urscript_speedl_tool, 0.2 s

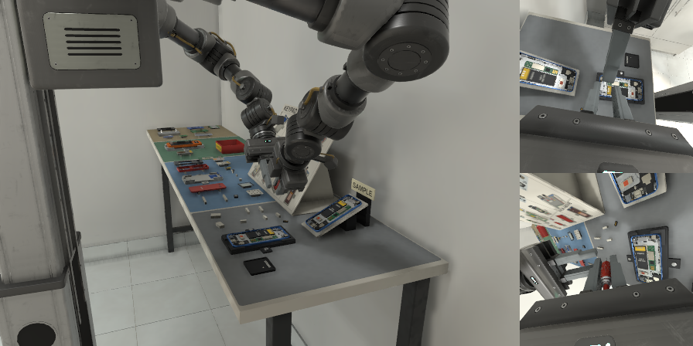R 47 300 885, -19 72 66, 20 69 -70, 15. L 37 300 919, 20 71 -68, -96 0 -28, 22. Base. Camera 430, 0 29 96, 100 0 0

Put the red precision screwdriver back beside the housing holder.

speedl(in_tool([0.000, 0.000, 0.000, 0.00, 0.00, 0.00]), a=5) # right
rq_move(254) # right
speedl(in_tool([0.002, 0.001, 0.007, 0.00, 0.00, 0.00]), a=5) # left
rq_move(204) # left
set_base([0.000, 0.000, 0.00])
